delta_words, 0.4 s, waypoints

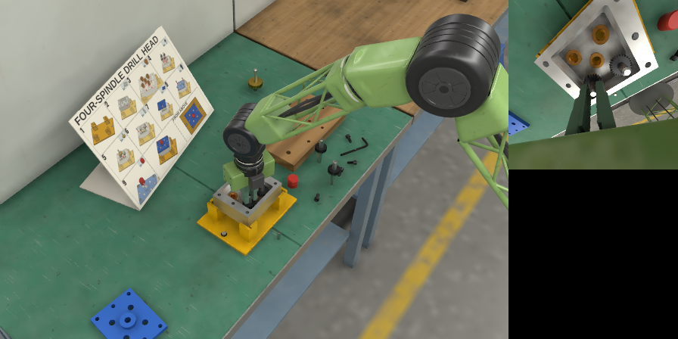R -10 1105 863, 0 100 0, 87 0 49, 11. Base. Camera 1202, 0 75 66, 100 0 0

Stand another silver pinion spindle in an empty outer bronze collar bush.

R right 1 down 3 close 11 B500500500
